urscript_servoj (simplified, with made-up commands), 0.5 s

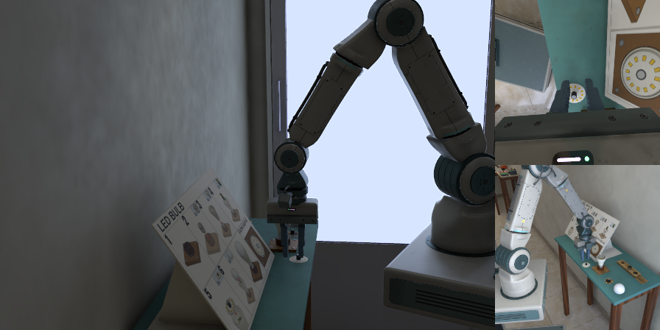R joints -47 23 -16 128 12 31 88, 383 211 792, -1 0 -100, 92 39 -1, 24. Torso joints 410. Camera -215 1297 1276, 54 -81 -22, -84 -55 -3
servoj([-0.8165, 0.3978, -0.2769, 2.2267, 0.2138, 0.5461, 1.5431])
rq_move(200)
set_torso([0.410])

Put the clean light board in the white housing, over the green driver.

servoj([-0.7989, 0.4275, -0.2639, 2.2336, 0.2305, 0.5102, 1.5215])
